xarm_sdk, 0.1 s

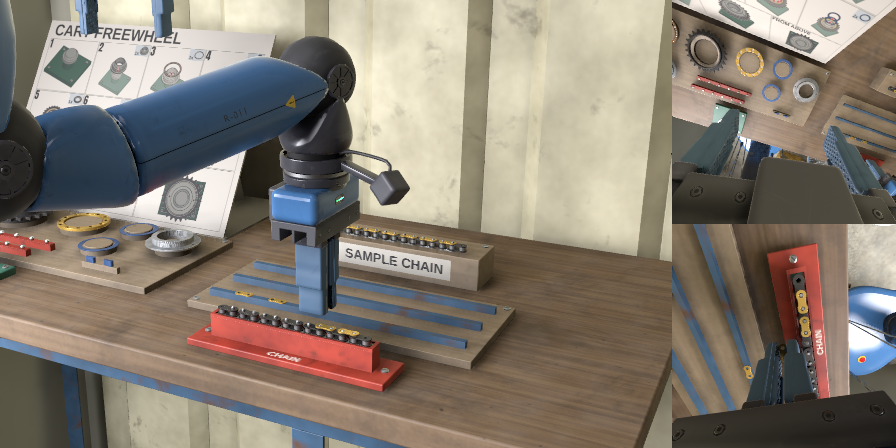R 383 -400 58, 0 -1 -100, -99 17 0, 9. L 616 -67 294, 0 0 -100, 0 -100 0, 94. Base. Camera -433 -676 420, 91 29 -31, 30 -95 0
right.set_servo_cartesian([383.2, -400.2, 58.0, -179.7, -0.2, -99.7])
right.set_gripper_position(79)
left.set_servo_cartesian([616.1, -67.1, 293.6, -180.0, 0.1, 0.0])
left.set_gripper_position(850)
base.move(0.0, 0.0, 0.0)

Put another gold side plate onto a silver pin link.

right.set_servo_cartesian([361.6, -394.3, 56.9, -179.9, -0.2, -99.7])
right.set_gripper_position(63)
left.set_servo_cartesian([616.0, -67.1, 293.7, -180.0, 0.0, 0.0])
base.move(0.1, 0.0, 0.0)
